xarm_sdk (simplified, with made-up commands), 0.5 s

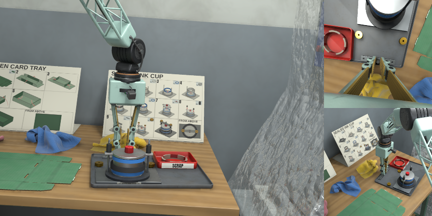R 837 -504 40, 1 0 -100, -15 99 0, 18. Camera -554 -596 451, 98 -2 -18, -1 -100 7
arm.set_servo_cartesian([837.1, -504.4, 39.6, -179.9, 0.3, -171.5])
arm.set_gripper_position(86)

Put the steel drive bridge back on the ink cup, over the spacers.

arm.set_servo_cartesian([836.2, -504.5, 51.0, -179.8, 0.4, -171.5])
arm.set_gripper_position(33)
